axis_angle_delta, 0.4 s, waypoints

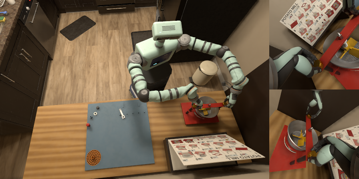R 560 21 208, 0 0 -100, 86 52 0, 17, tips 9 24 104, 17 53 104, 3 56 106. L 654 226 210, 1 -1 -100, -85 52 -1, 17, tips 13 -22 104, 18 -54 106, 4 -49 105. Base. Camera 665 -517 1207, -38 19 -90, 46 89 -1

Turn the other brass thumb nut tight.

right position: 0.2 -0.4 0.1; rotation: 0.00 0.01 -1.00 5.5; gripper: 0.2; thumb: 0.9 3.7 -2.1; index: 0.0 -2.4 -1.2; middle: 0.1 -1.7 -0.8
left position: -0.1 -0.1 0.0; rotation: 0.32 0.16 -0.93 1.2; gripper: 0.1; thumb: -0.4 -3.6 -1.8; index: -0.3 2.9 -1.4; middle: 0.1 0.8 -0.3
base: 0.0 0.0 0.0
